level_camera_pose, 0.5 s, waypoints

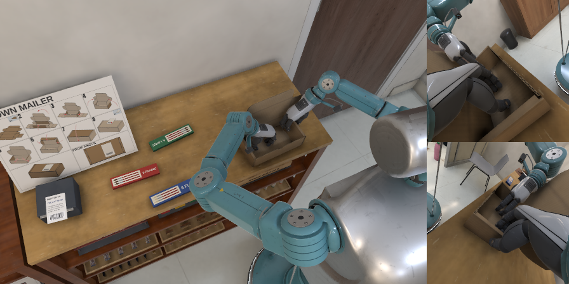R 334 1127 728, -1 100 0, -91 -1 -41, 15, tips 15 34 123, 22 63 125, 4 65 125. L 217 1147 655, 1 100 -1, -91 0 -40, 34, tips 19 -24 124, 22 -72 125, 4 -72 125. Base. Camera 1964, 3 87 50, 100 -3 0
R584782432499600500409499459015t500500500i500500500m500500500 L554787414501600499409500460034t500500500i500500500m500500500 B500500500

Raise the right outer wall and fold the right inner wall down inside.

R583782433500600500409500459000t502521492i499486495m500491497 L553789414499600500409499460035t496501501i499501500m500499501
